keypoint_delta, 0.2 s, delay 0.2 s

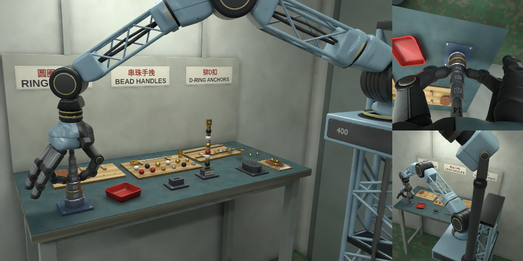R -334 354 888, -4 100 5, -78 0 -63, 34, tips 0 -30 158, 30 106 171, 0 27 159, -30 106 170. Base. Camera 1257, 1 22 98, 100 -3 0

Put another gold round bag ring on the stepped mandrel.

R500486500503500503496500497t500498500i500513491m500502500r500512492 B500500500
